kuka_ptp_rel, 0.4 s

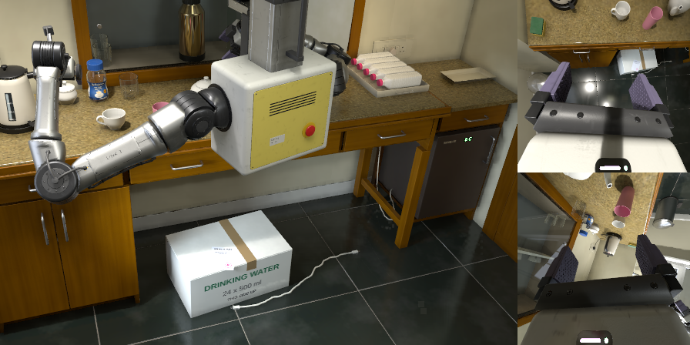R joints 65 48 -46 121 -113 84 -10, 533 -191 343, 55 35 -76, -82 40 -41, 94. L joints 8 69 37 124 -88 91 0, 395 455 427, 68 -31 -67, -46 -89 -5, 94. Torso joints 400. Base. Camera -1148 903 1130, 67 -50 -55, -58 -81 5

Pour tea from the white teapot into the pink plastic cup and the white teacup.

R: PTP_REL {A1 -0.01, A2 -0.04, A3 -0.02, A4 0.02, A5 -0.03, A6 0.00, A7 0.06}
L: PTP_REL {A1 0.00, A2 0.00, A3 0.05, A4 -0.05, A5 0.01, A6 0.05, A7 -0.06}
SET_base({forward -6.2, left -16.9, turn_left 13.04})
